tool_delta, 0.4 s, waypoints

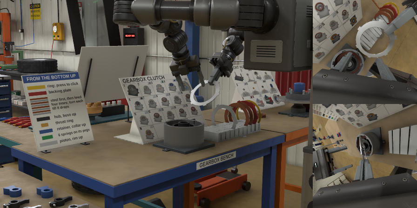R 233 198 1850, -50 71 -49, 51 70 50, 2. L 147 204 1768, 36 87 35, 91 -25 -32, 74. Camera 1268, 0 16 99, 100 0 0

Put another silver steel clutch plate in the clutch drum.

R500474536528500500498 L500500500500500500500
